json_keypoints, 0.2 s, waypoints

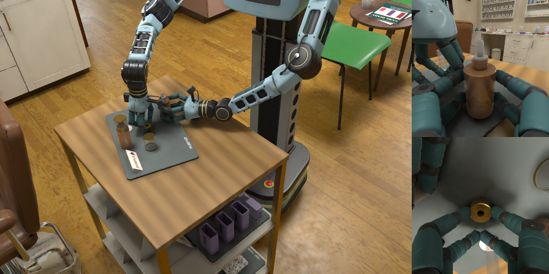R 582 -175 808, 3 -7 -100, 94 35 0, 23, tips 19 -19 130, 19 20 131, -19 6 126, -19 -6 126. L 483 -148 829, 35 -93 -9, -94 -35 0, 35, tips 19 25 130, 19 -26 131, -19 -26 131, -19 25 131. Base. Camera 1267 643 1647, -59 -46 -66, -58 81 -5
{"right": {"points": [578.5, -166.3, 927.6, 561.8, -182.5, 807.9, 602.2, -167.2, 808.0], "thumb": [18.6, -19.1, 130.3], "index": [18.6, 20.3, 130.6], "middle": [-18.6, 5.6, 126.5], "ring": [-18.6, -6.4, 126.5]}, "left": {"points": [440.8, -35.7, 839.8, 457.5, -157.2, 829.3, 508.6, -137.9, 829.3], "thumb": [18.6, 24.6, 130.4], "index": [18.6, -26.2, 131.0], "middle": [-18.6, -25.9, 130.8], "ring": [-18.6, 25.0, 131.0]}, "base": [0.0, 0.0, 0.000]}

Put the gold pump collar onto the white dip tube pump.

{"right": {"points": [578.5, -166.1, 926.1, 568.8, -180.0, 806.5, 595.3, -170.0, 806.6], "thumb": [18.6, -4.2, 125.4], "index": [18.6, -3.7, 120.6], "middle": [-18.6, -3.4, 121.4], "ring": [-18.6, 2.6, 121.5]}, "left": {"points": [441.2, -35.6, 839.6, 465.0, -154.4, 829.0, 502.0, -140.4, 829.0], "thumb": [18.6, 4.6, 124.4], "index": [18.6, 7.1, 116.3], "middle": [-18.6, 7.2, 116.1], "ring": [-18.6, -6.2, 117.4]}}
